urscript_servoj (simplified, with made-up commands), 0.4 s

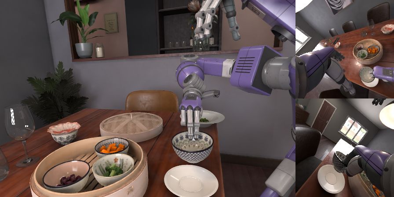R joints -33 111 59 133 43 -21 53, 495 -99 890, 30 33 -90, 64 63 45, 0, tips 14 41 124, 23 53 125, 7 54 125, -10 43 55. L joints 159 14 -70 87 -95 109 -108, 486 -21 1169, 0 0 -100, -100 0 0, 96, tips 15 12 123, 21 -106 124, 4 -106 125, -13 -107 122. Torso joints 278. Camera 828 317 1126, -40 -89 -22, -91 42 -5
right: servoj([-0.5686, 1.9383, 1.0311, 2.3221, 0.7429, -0.3591, 0.9231])
right: rq_move(255)
right: set_thumb([0.014, 0.041, 0.124])
right: set_index([0.023, 0.053, 0.125])
right: set_middle([0.007, 0.054, 0.125])
right: set_ring([-0.010, 0.043, 0.055])
left: servoj([2.7673, 0.2493, -1.2154, 1.5270, -1.6588, 1.9052, -1.8912])
left: rq_move(0)
left: set_thumb([0.015, 0.012, 0.123])
left: set_index([0.021, -0.106, 0.124])
left: set_middle([0.004, -0.106, 0.125])
left: set_ring([-0.013, -0.107, 0.122])
set_torso([0.278])

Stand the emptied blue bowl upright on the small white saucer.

right: servoj([-0.9291, 1.9841, 1.1961, 2.2529, 0.3257, -0.3597, 1.1457])
right: set_thumb([0.019, 0.077, 0.103])
right: set_index([0.019, 0.033, 0.114])
right: set_middle([0.005, 0.035, 0.114])
right: set_ring([-0.010, 0.042, 0.056])
left: servoj([2.7669, 0.2501, -1.2150, 1.5283, -1.6583, 1.9051, -1.8903])
